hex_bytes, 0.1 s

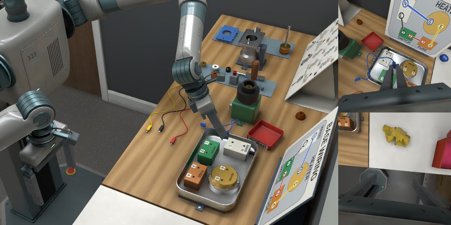R -304 983 777, 0 100 0, -46 0 -89, 128. L 166 1095 1064, 46 88 -12, 12 -20 -97, 11. Base. Camera 1245, 0 69 73, 100 0 0

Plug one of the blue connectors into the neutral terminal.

8008008008008008000008657A68A07F98918BBFFF800800800
